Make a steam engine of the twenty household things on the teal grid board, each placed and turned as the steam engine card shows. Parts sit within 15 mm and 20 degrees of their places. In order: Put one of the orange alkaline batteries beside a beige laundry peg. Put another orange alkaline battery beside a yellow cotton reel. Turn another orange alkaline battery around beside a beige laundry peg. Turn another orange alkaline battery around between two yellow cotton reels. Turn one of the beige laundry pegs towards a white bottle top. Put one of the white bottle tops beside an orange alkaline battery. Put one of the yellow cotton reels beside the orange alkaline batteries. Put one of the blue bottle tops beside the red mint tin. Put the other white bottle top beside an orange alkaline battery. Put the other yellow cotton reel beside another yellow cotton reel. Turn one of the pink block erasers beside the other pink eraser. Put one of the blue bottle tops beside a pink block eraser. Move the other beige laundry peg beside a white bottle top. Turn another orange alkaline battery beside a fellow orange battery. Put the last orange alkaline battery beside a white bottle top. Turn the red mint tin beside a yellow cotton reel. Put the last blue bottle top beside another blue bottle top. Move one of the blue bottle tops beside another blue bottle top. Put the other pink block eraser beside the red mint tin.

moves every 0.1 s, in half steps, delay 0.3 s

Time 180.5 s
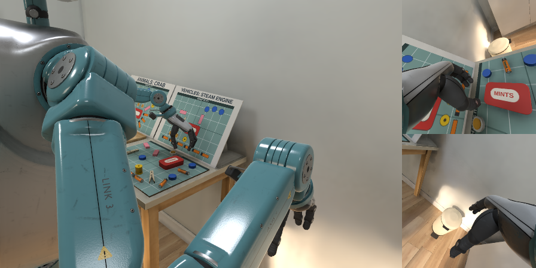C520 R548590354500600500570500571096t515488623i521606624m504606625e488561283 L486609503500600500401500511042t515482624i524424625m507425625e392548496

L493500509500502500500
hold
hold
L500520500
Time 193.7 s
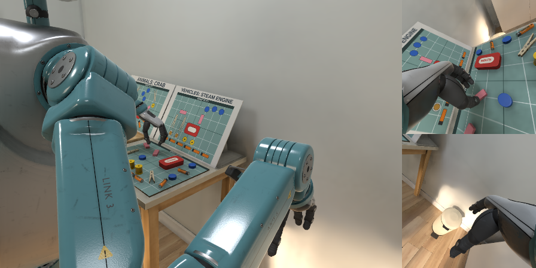C520 R548590354500600500570500571096t515488623i521606624m504606625e488561283 L455609515500600499400500505033t515477624i524429625m507429625e365544497

L499520498
L499540498e508510499
L499548498
L501544502
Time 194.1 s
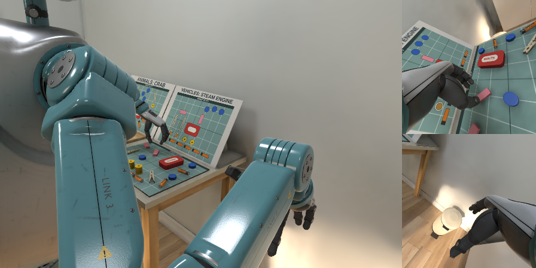C520 R548590354500600500570500571096t515488623i521606624m504606625e488561283 L456609516500600500400500505033t515477624i524429625m507429625e366545497

L498536501
L500522500t500498500i500502500m500503500
L500510500t500495500i500505500m500505500
L500504500m500505500
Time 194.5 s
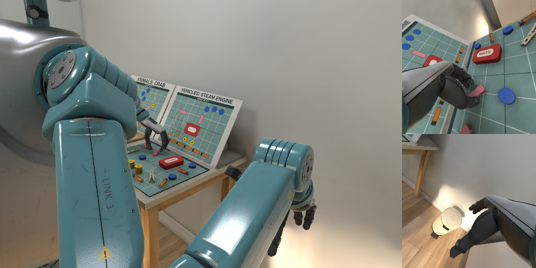C520 R548590354500600500570500571096t515488623i521606624m504606625e488561283 L456618516500600500400500505033t515477624i524429625m507429625e368548496

Lt500496500i500505500m500505500
Lt500496500i500505500m500505500
Lt500495500i500505500m500505500
Lt500495500i500505500m500505500
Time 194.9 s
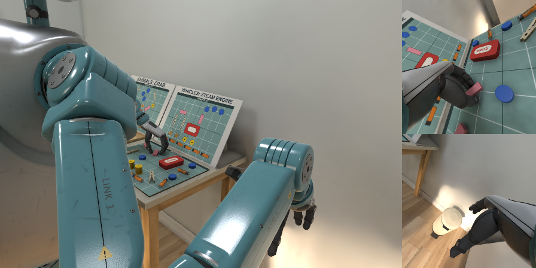C520 R548590354500600500570500571096t515488623i521606624m504606625e488561283 L456621516500600500400500505026t515474624i524433625m507433625e369549496

Lt500494500i500505500m500505500
Lt500496500i500505500m500505500
L502500499t501490497i499504498m500503498
L500490500t502476491i498509496m499509495
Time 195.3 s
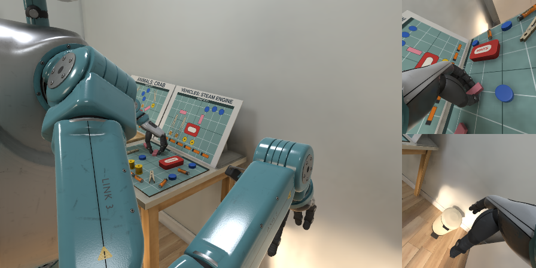C520 R548590354500600500570500571096t515488623i521606624m504606625e488561283 L456621516500600500400500505019t515472625i524438625m507439625e369549496

L500476500t504463483i497515493m499515491
L500460500t504463483i497518493m499517491
L498452501500498500500
L493456503500484500500m497518491
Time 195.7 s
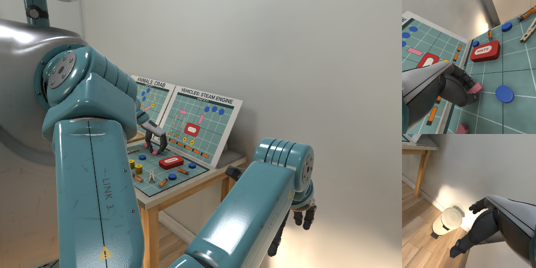C520 R548590354500600500570500571096t515488623i521606624m504606625e488561283 L456619516500600500400500505014t515469624i524440625m507440625e369549496

L485466506500468500500
L473482509500448500500
L466494512500432500500
L464506512498424501500
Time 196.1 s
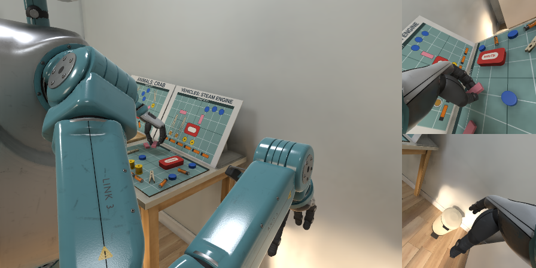C520 R548590354500600500570500571096t515488623i521606624m504606625e488561283 L455610517500600500400500497013t515469624i524441625m510440625e365545497

L467510513499426498500
L472512511501440497500
L480512508500456500500
L491508504500476500500
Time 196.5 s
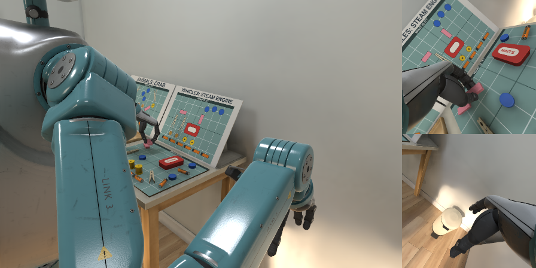C520 R548590354500600500570500571096t515488623i521606624m504606625e488561283 L447609519499600500414499450013t515469624i524441625m510440625e357543495

hold
Lt505464483m495518490
hold
L498504501
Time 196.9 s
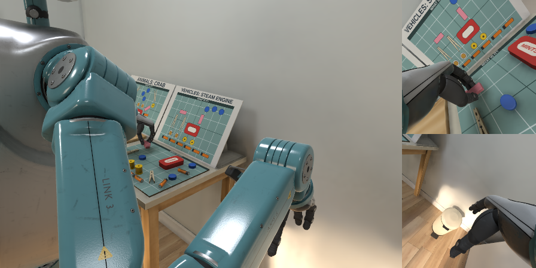C520 R548590354500600500570500571096t515488623i521606624m504606625e488561283 L444611520501600500430500428013t515469624i524441625m510440625e356546494

L498516501t506464483i497518492m502516492
L500530500
L500536500
L500534500e508508499
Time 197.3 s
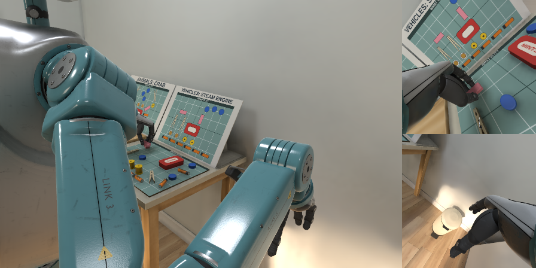C520 R548590354500600500570500571096t515488623i521606624m504606625e488561283 L444612521500600500430500428013t516469624i523440625m502442624e356546494

L500526500500498500500t503464483
L500516500t502472489i498514495m498513494
L500510500t500490497i499505498m499504498
L500504500t500501500i500499500m500499500
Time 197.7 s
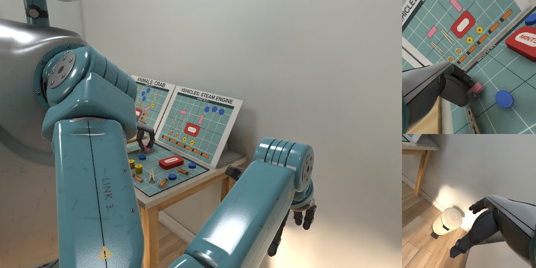C520 R548590354500600500570500571096t515488623i521606624m504606625e488561283 L444619520500600500430500428013t517469624i523440625m507441625e357548493

Lt500501500i500499500m501499500
Lt500501500i500498500m501498500
Lt500502500i500498500m500498500
Lt500505500i500494500m500494500
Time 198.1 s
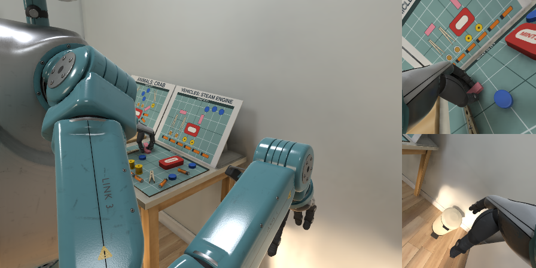C520 R548590354500600500570500571096t515488623i521606624m504606625e488561283 L444621521500600500431500428016t517471625i523439625m506440625e358549493

Lt499505500m500494500
Lm500495500
L500500500t499503500
L500488500t498502500
L500474500
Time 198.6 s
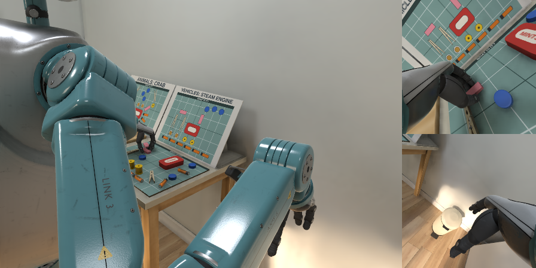C520 R548590354500600500570500571096t515488623i521606624m504606625e488561283 L444621520500600500431500428025t516474624i523433625m507434625e358549493

L500460500t499499500
L500454494t500501500i500497500m500497500
L500458468t501506500i500492500m500492500
L499468438
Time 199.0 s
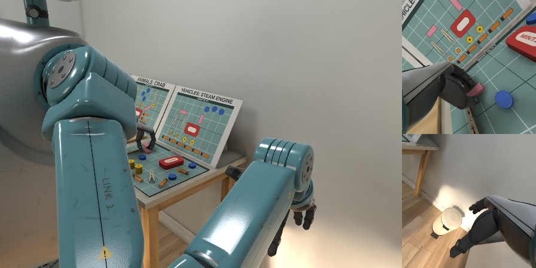C520 R548590354500600500570500571096t515488623i521606624m504606625e488561283 L444618520500600500431500428029t515477624i523432626m507432625e357548493

L499482421
L498494425t500502500
L499498455
L500500483
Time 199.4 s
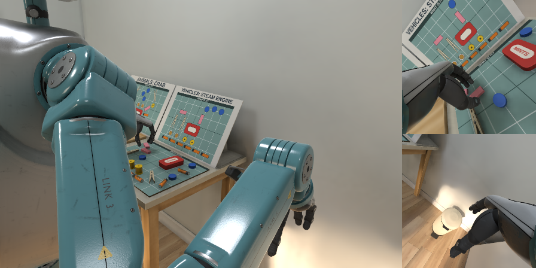C520 R548590354500600500570500571096t515488623i521606624m504606625e488561283 L444610513500600500431500428039t515480624i523426626m507426625e354545494

hold
hold
L501520502
L501540502
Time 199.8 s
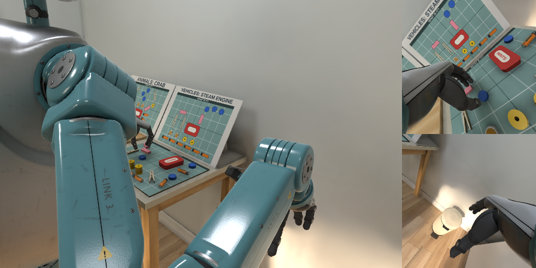C520 R548590354500600500570500571096t515488623i521606624m504606625e488561283 L443609503500600500431500428043t515482624i523424626m507424625e354547493

L500548500
L500546500
L499534498
L500522500t500497500i500503500m499503500
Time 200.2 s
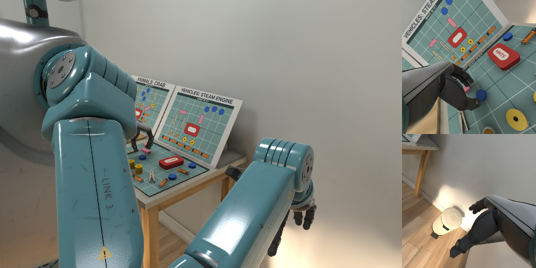C520 R548590354500600500570500571096t515488623i521606624m504606625e488561283 L443613503500600500431500428043t515482624i523424626m507424625e355548492

L500512500t500494500i500505500m499505500e505498502
L500506500i500505500m500505500e503496503
Lt500495500i500506500m500505500
Lt500495500i500506500m500505500
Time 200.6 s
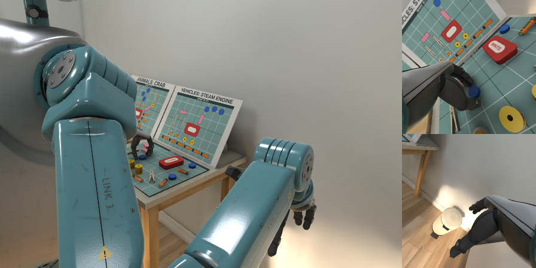C520 R548590354500600500570500571096t515488623i521606624m504606625e488561283 L443620503500600500431500428042t515482624i523424626m507424625e356552491

hold
Lt500494500m500503500
Lt501491498i500504499m500503499
Lt502478494i499510497m500509497
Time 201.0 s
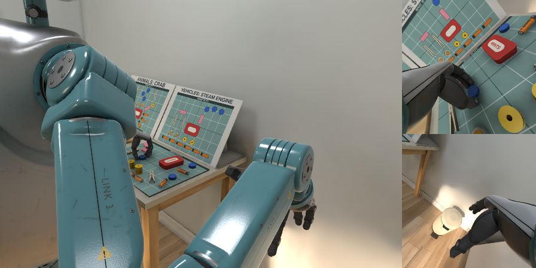C520 R548590354500600500570500571096t515488623i521606624m504606625e488561283 L443621503500600500431500428032t515479625i523431626m506431625e356551492

Lt503471490i498514495m500513495
L500498500t501482495i499510497m500508497
L500490500t500491498i499506499m500505499
L500480500t500492498i499505499m499504499
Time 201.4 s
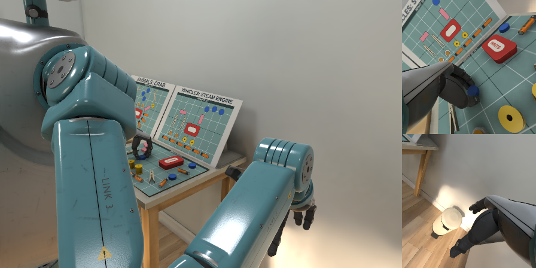C520 R548590354500600500570500571096t515488623i521606624m504606625e488561283 L443621503500600500431500428024t515474624i524435625m506435625e356551492

L500474500t501492498m499503499
L500468500t501494499i500504499m500503499
L500464500t501495499
L506464504m500502499
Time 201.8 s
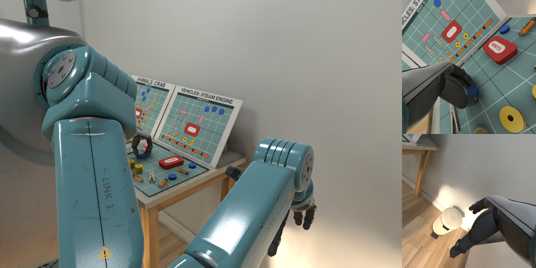C520 R548590354500600500570500571096t515488623i521606624m504606625e488561283 L443619503500600500431500428023t515474624i524435625m506435625e356550492

L519468510t500495499
L536476520i499503499
L554490532
L566500536t501494499i499504499
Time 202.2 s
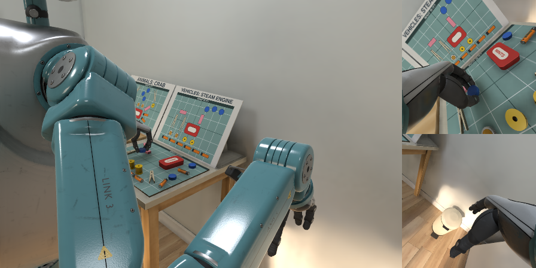C520 R548590354500600500570500571096t515488623i521606624m504606625e488561283 L444612503500600500431500428024t515474624i524435625m506435625e355548493

L569508537t501493499m500503499
L559512535e558510505
L543514526
L523510514
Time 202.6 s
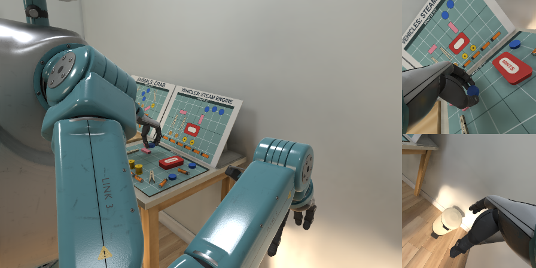C520 R548590354500600500570500571096t515488623i521606624m504606625e488561283 L454609509500600500431500428024t515475624i524435625m506435625e364550495

L509504505
L503502501t501495499m500502499
hold
Li499503499
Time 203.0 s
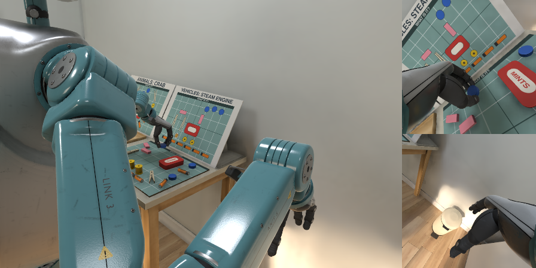C520 R548590354500600500570500571096t515488623i521606624m504606625e488561283 L464611515500600500431500428024t515474624i524435625m506435625e374552495

Lm500502500
hold
L498500501t500494499
Li500504499
